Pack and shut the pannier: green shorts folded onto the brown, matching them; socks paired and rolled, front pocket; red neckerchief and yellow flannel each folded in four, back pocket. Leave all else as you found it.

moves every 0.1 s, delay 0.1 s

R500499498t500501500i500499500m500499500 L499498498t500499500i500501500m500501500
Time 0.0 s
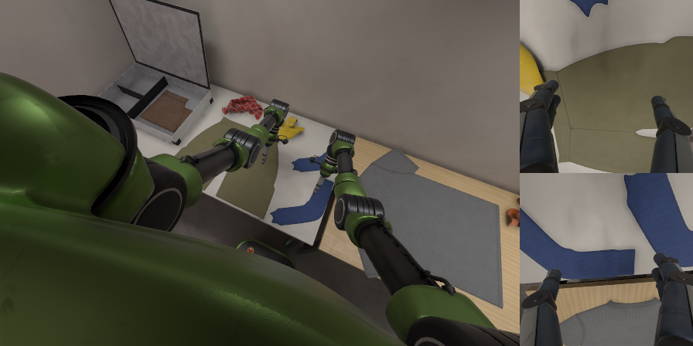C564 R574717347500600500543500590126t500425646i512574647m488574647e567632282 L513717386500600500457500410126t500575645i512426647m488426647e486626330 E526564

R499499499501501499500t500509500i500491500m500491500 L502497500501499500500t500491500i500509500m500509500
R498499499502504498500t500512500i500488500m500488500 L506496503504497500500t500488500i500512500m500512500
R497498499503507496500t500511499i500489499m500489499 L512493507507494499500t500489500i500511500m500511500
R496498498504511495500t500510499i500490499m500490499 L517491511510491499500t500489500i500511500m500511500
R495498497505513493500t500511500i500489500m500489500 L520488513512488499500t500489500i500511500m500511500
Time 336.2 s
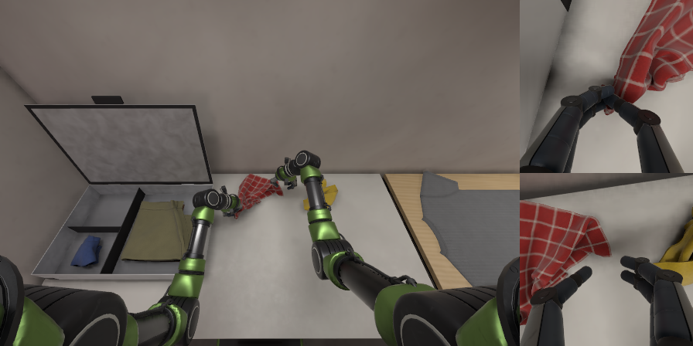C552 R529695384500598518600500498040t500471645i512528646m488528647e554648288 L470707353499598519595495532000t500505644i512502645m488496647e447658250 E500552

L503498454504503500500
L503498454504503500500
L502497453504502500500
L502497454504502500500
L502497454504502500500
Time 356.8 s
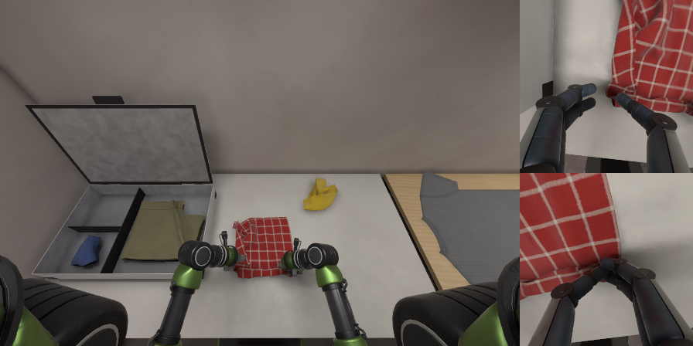C552 R532714296500600500599500488000t500494645i512502646m488503646e563651209 L474699299500599514599499510028t500523645i512478646m488478647e439650206 E500552

hold
Rt500523486i500482490m500481490
Rt500508494i500496496m500496496
Rt500491500i500513500m500512500 L500500500
Rt500484501i500515500m500515500
Rt500482502i500519501m500519501
Rt500490501i500511501m500511501
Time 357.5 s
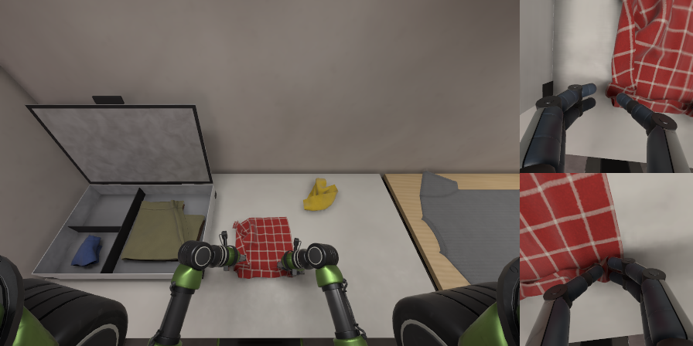C552 R532714296500600500599500488013t500483645i512513646m488514646e563651209 L474699299500599514599499510028t500523645i512478646m488478647e439650206 E500552

Rt500497500
Rt500501500i500501500m500501500
hold
Rm500499500
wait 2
R501491501501499499500 L500499505
R501482503502498499500 L499498512
R501472506503498500500 L499496520
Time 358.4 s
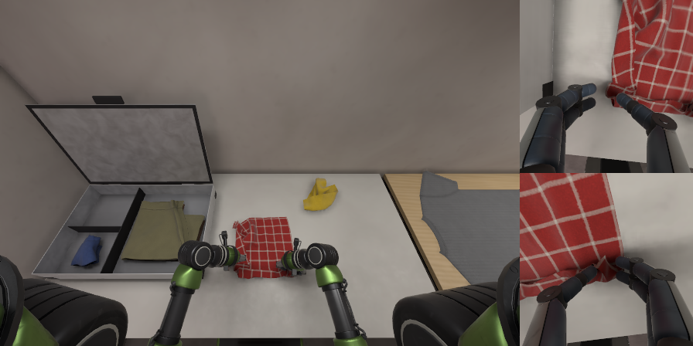C552 R532714296500600501599500488026t500478645i512521647m488521646e563651209 L474699299500599514599499510028t500523645i512478646m488478647e439651206 E500552

R501469509503497500500 L499496527
R501475515503497500500 L499497531
R500485519502497500500 L499499534499500500500
R500494525501497500500 L498499535
R499498529500497500500 L498500536498500500500
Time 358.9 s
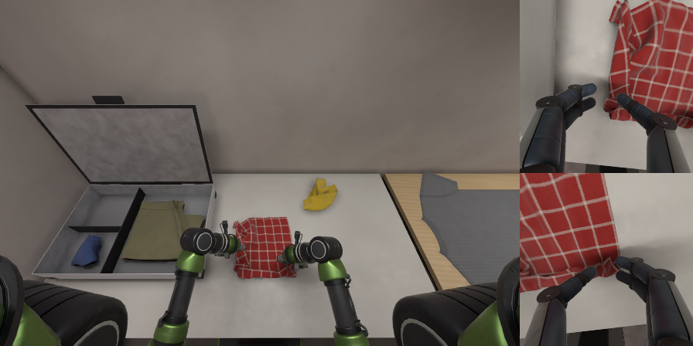C552 R532704300500600505600500492026t500478645i512521647m488521646e562653211 L473698310500599514599499510028t500523645i512478646m488478647e442655216 E500552

R499499535500497499500 L499500536
R499499539500497499500 L499500535498500500500
R498499544500497500500 L499501534
R498499549500497500500 L499501533499500500500
R497499554500497500500 L499502533499500500500
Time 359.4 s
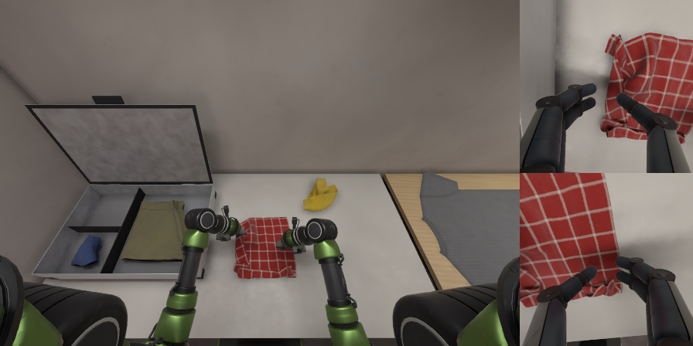C552 R532703314500600505600500496026t500478645i512521647m488521646e559657226 L473698324500599511599499510028t500523645i512478646m488478647e445658232 E500552

R497499557501497500500 L499502532
R496499557501497500500 L499503530499500500500
R496499554501497500500 L500503526499500500500
R497498545 L500503520
R498498534 L500503514
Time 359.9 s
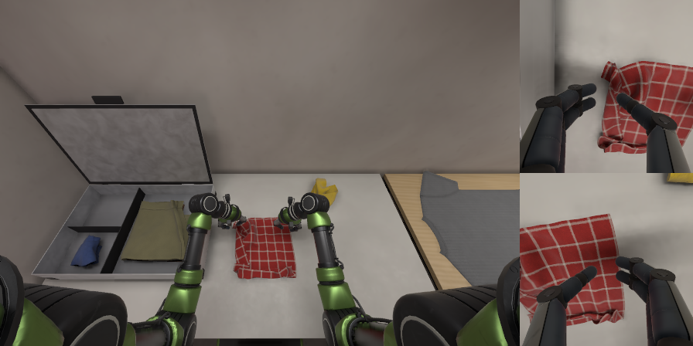C552 R530703337500600505600500500026t500478645i512521647m488521646e557659249 L472700337500600509599499510028t500523645i512478646m488478647e447659245 E500552

R498498520500499500500
L500500503500500501500
hold
hold
hold
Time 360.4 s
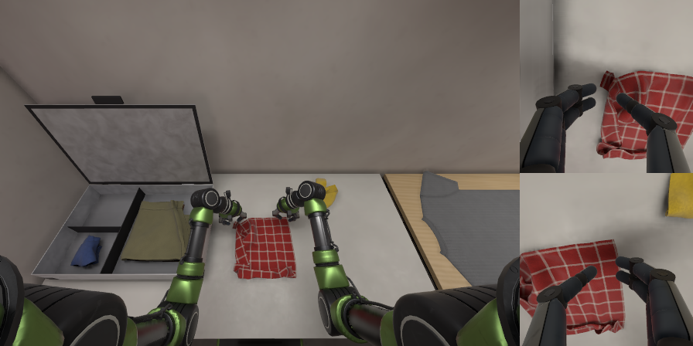C552 R529703346500600505600500502026t500478645i512521647m488521646e556658259 L472701341500600509599500510028t500523645i512478646m488478647e447659249 E500552

R500502503 L495502502499501500500
R500505507499500500500 L490506504498503499500
R499509511 L484511507496504499500
R498512513498501500500 L482516509495505500500
R498517513497501500500 L483520508495505500500
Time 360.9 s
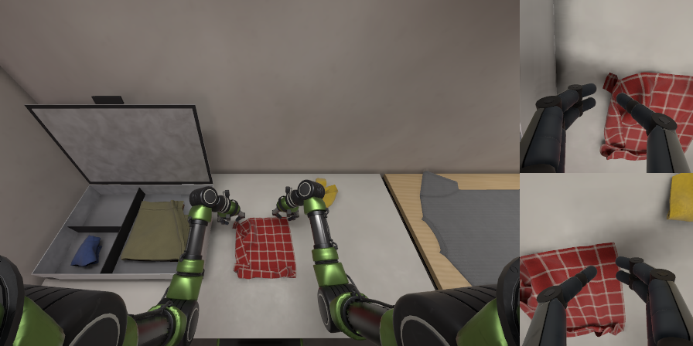C552 R529704348500600504600500502026t500478645i512521647m488521646e555657261 L470702342500600507600499508028t500523645i512478646m488478647e447658252 E500552

R499520511 L488524506495506500500
R499521507498500500500 L493525503
R500521503 L498524501
R500518501 L500520499
R500514500 L501515499
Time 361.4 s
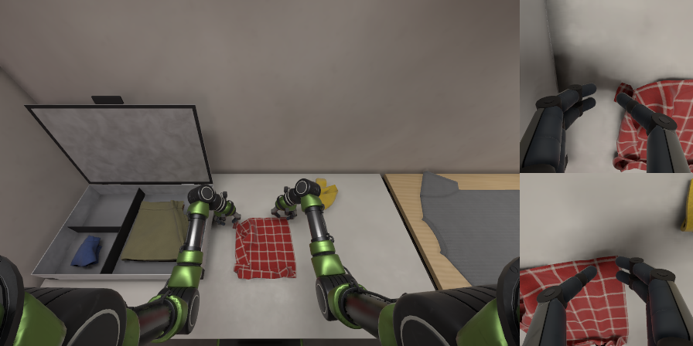C552 R529712352500600500600500501026t500478645i512521647m488521646e555656266 L465712344501600500600499501028t500523645i512478646m488478647e447658257 E500552

L501509499
L501504499500500500500
hold
R500500499
L500500499
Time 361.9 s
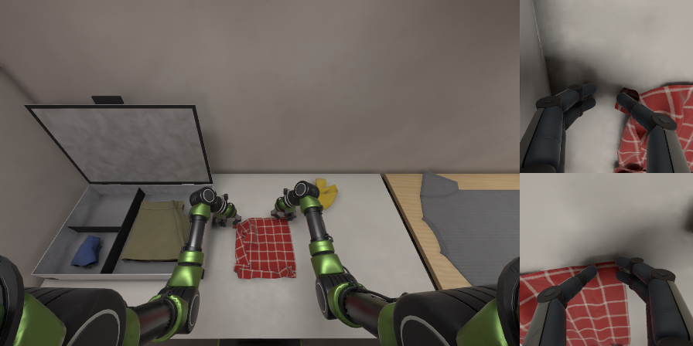C552 R529716353500600500600500501026t500478645i512521647m488521646e555656267 L465716344501600500600499501028t500523645i512478646m488478647e447658258 E500552

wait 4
R500500499 L500500499
R500501499 L500501499
R500502499 L500502499
R500502499 L500502499
R500502499 L500502499
hold
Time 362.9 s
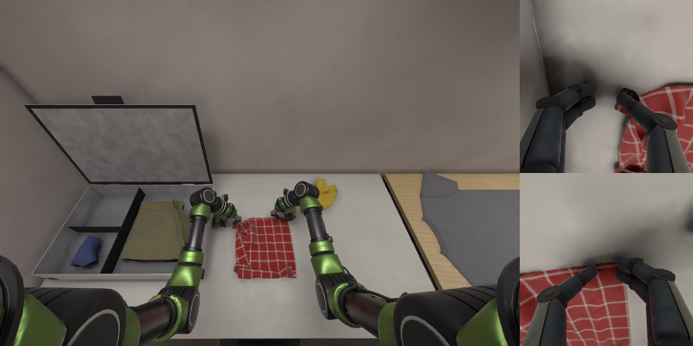C552 R529717353500600500600500501026t500478645i512521647m488521646e555656267 L465717345501600500600499501028t500523645i512478646m488478647e447658258 E500552

Rm500501500
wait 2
Rt500504500i500495500m500496500 Lm500501500
hold
R501501499t500504500i500495500
Rt500504501i500495500m500496501
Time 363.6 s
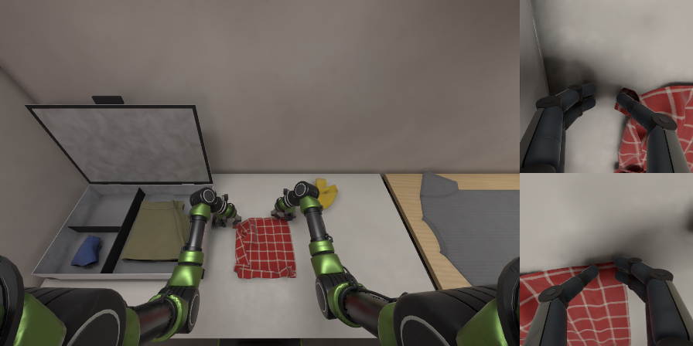C552 R528717353500600501600500501020t500481645i512518647m488518646e555656267 L465717345501600500600499501028t500523645i512478646m488478647e447658258 E500552

Rt500504501i500495500m500496501 Lt500501501
Rt500504500i500495500m500496500
Rt500505500i500495500m500495500
Rt500505500i500495500m500495500
R500501499t500505500i500495500m500495500
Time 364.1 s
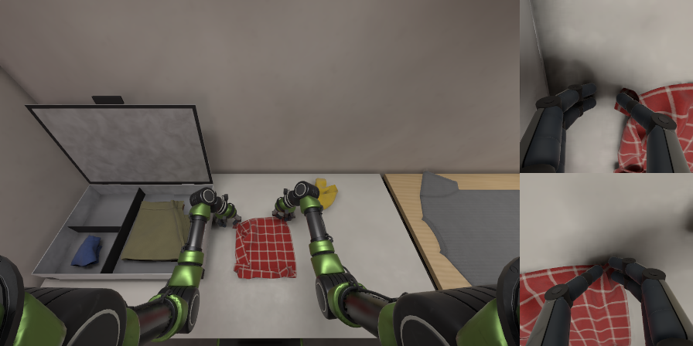C552 R529717353500600501600500501008t500487645i512511647m488513647e555656267 L465717345501600500600499501027t500523646i512478646m488478647e447658258 E500552

Rt500505500i500495500m500495500
Rt500504500i500494500m500495500 Lm500499500
Rt500505500i500494500m500495500
Rt500500499i500494499m500494500
Rt500500499m500493499
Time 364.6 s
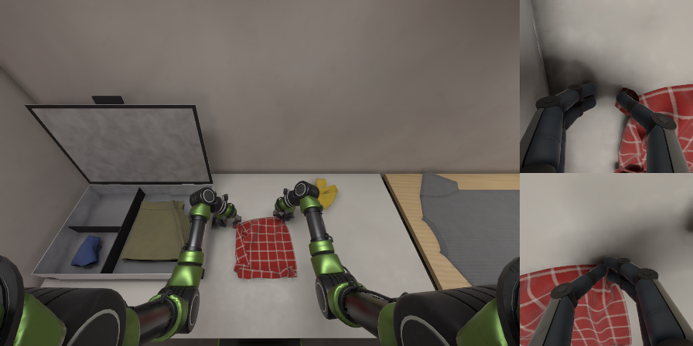C552 R529716353500600501600500501000t500492646i512506648m488508647e555656267 L465717345501600500600499501028t500523646i512478646m488478647e447658258 E500552

Rt500504499m500497499
R500501499t500509497i500493497m500496498
Rt500513495i500491495m500493496
Rt500513494i500489495m500492496
Rt500513494m500492496 Lt500502500
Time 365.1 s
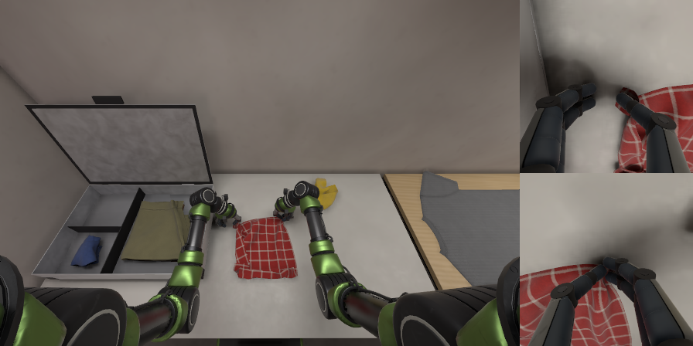C552 R529716353500600500600500501000t500492646i512504647m488504647e555656267 L465717345501600500600499501028t500523646i512478646m488478647e447658258 E500552

hold
R500501499
R500502499
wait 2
R503499499
R506497498
R511495497
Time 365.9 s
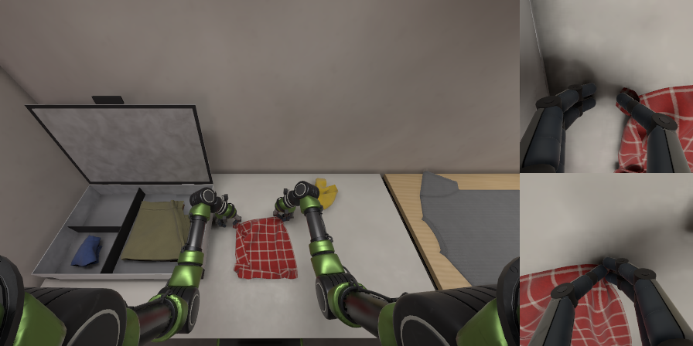C552 R529716353500600500600500501000t500493646i512504648m488504647e555656267 L465717345501600500600499501028t500523645i512478646m488478646e447658258 E500552

R514494497 Lt500501501
R517495496
R519496497 Lm500500501
R521497496499500500500
R522498497
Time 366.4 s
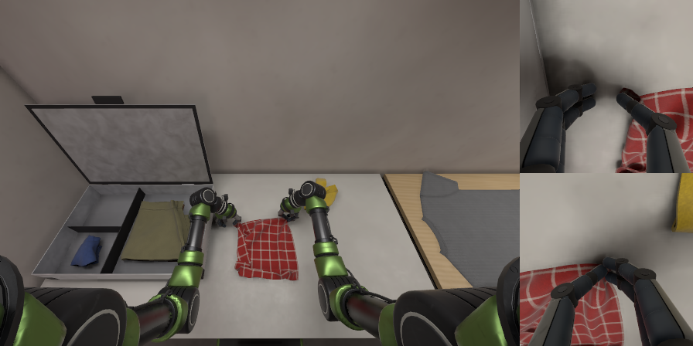C552 R536715352500600500600500501000t500493646i512504648m488504647e556656265 L465717345501600500600499501028t500523646i512478646m488478647e447658258 E500552

R521499497
R519500497 Lm500500499
R515500497
R512500498
R508499499
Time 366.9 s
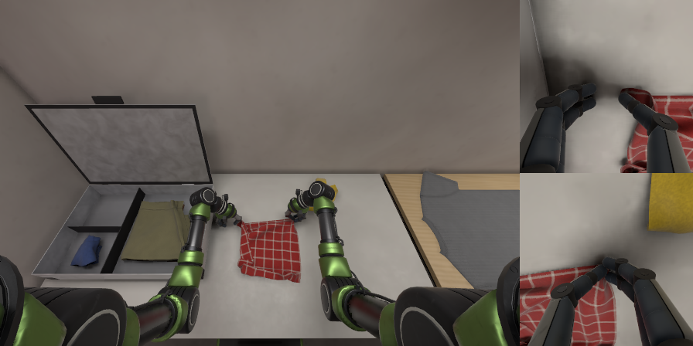C552 R542714351500600500600500501000t500492646i512503647m488504647e558656265 L466717345501600500600499501032t500527646i512478646m488478646e447658258 E500552

Lt500496499
Lt500494499m500500501
Lt500492498
Lt500491498
Lt500490498
Lt500490498
Lt500489498
Lt500488497
Lt500487497m500500499
L498500498
R499500500 L499496498500500502500t500487497
